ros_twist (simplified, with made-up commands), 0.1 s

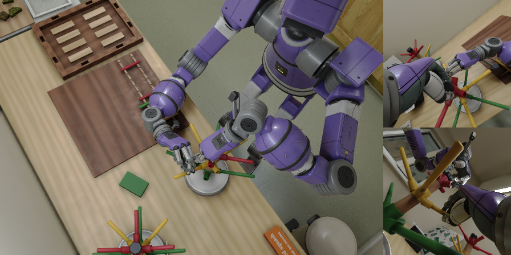R 545 42 171, 38 87 -31, -18 40 90, 7, tips 13 35 124, 23 57 126, 7 57 125, -10 43 56. L 470 64 258, -17 1 -99, -95 26 17, 22, tips 15 -24 124, 23 -60 125, 6 -63 124, -10 -43 56. Base. Camera 817 237 1266, -32 -25 -92, -72 69 6

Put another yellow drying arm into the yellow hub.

right_twist: {linear: {x: 0.000, y: 0.000, z: 0.000}, angular: {x: 0.00, y: 0.00, z: 0.00}}
right_gripper: {position: 0.009}
right_thumb: {thumb_x: 0.002, thumb_y: -0.010, thumb_z: 0.004}
right_index: {index_x: -0.002, index_y: 0.013, index_z: 0.003}
right_middle: {middle_x: -0.001, middle_y: 0.012, middle_z: 0.002}
right_ring: {ring_x: 0.000, ring_y: 0.000, ring_z: 0.000}
left_twist: {linear: {x: 0.000, y: 0.000, z: 0.000}, angular: {x: 0.00, y: 0.00, z: 0.00}}
left_gripper: {position: 0.008}
left_thumb: {thumb_x: 0.000, thumb_y: 0.000, thumb_z: 0.000}
left_index: {index_x: 0.000, index_y: 0.000, index_z: 0.000}
left_middle: {middle_x: 0.000, middle_y: 0.000, middle_z: 0.000}
left_ring: {ring_x: 0.000, ring_y: 0.000, ring_z: 0.000}
cmd_vel: {linear: {x: 0.000, y: 0.000}, angular: {z: 0.00}}
